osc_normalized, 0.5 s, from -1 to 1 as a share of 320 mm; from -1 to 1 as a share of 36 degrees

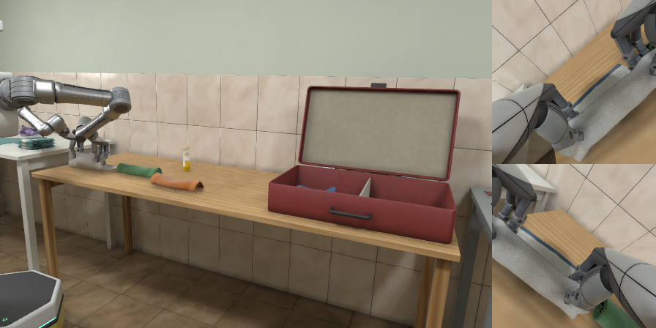R 585 -100 73, 0 0 -100, 100 10 0, 8, tips 15 33 135, 27 57 137, 6 57 137, -11 53 133. L 585 81 74, 1 1 -100, -99 10 0, 7, tips 15 -31 135, 26 -54 136, 9 -55 137, -12 -54 132. Base. Camera -894 -1730 518, 88 42 -22, 43 -90 3

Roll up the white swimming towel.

[-0.099, 0.001, -0.103, 0.000, 0.000, 0.000, 1.00, 0.000, 0.000, 0.000, 0.000, 0.000, 0.000, 0.000, 0.000, 0.000, 0.000, 0.000, 0.000, -0.099, -0.002, -0.106, 0.000, 0.000, 0.000, 1.00, 0.000, 0.000, 0.000, 0.000, 0.000, 0.000, 0.000, 0.000, 0.000, 0.000, 0.000, 0.000, 0.000, 0.000, 0.000]
